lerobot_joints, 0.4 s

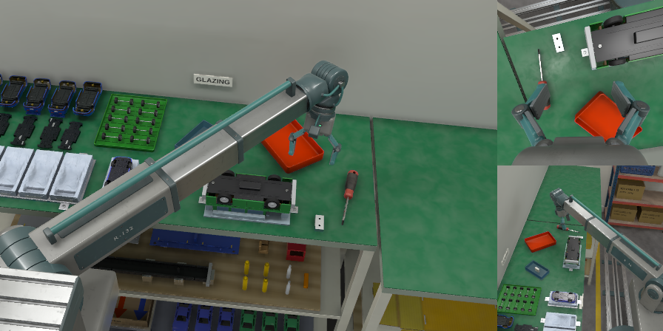R joints 44 95 165 185 -11 -111 -37, 555 -549 149, -32 6 -95, 17 99 1, 96. Torso joints 599. Base. Camera -562 -425 1337, 67 2 -74, 9 -99 5
{"j1.pos": 44.2, "j2.pos": 95.3, "j3.pos": 165.2, "j4.pos": 185.1, "j5.pos": -11.1, "j6.pos": -110.9, "j7.pos": -37.2, "grip.pos": 100, "t1.pos": 599.3, "forward.pos": 0.0, "left.pos": 0.0, "turn_left.pos": 0.0}

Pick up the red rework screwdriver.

{"j1.pos": 48.7, "j2.pos": 94.6, "j3.pos": 190.0, "j4.pos": 209.4, "j5.pos": -12.9, "j6.pos": -109.8, "j7.pos": -41.7, "grip.pos": 100, "t1.pos": 599.3, "forward.pos": 0.0, "left.pos": 0.0, "turn_left.pos": 0.0}
